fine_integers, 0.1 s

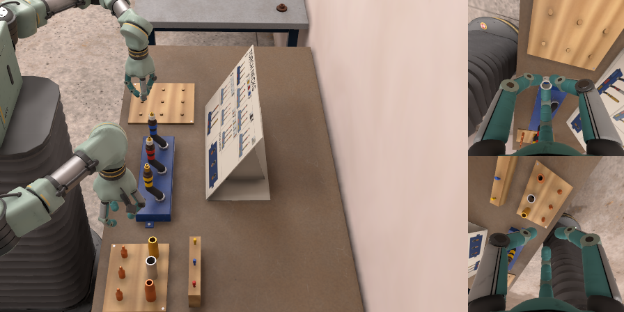R 423 -337 259, 0 0 -100, -100 0 0, 34, tips 0 -26 147, 22 13 146, -22 13 146. L 424 248 133, 0 -4 -100, 71 70 -3, 14, tips 0 15 146, 13 -7 146, -13 -8 146. Base. Camera 627 -1221 1375, 5 69 -72, 100 -3 3
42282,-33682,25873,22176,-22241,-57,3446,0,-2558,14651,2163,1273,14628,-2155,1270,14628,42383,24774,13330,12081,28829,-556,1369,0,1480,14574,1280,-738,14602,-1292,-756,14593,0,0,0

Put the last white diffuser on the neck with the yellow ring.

42269,-33675,25888,22178,-22242,-50,3449,0,-2509,14629,2183,1240,14604,-2176,1321,14604,42991,19517,17911,13907,27909,-949,26,0,664,14208,192,-115,14011,-161,-132,14031,7,-9,0
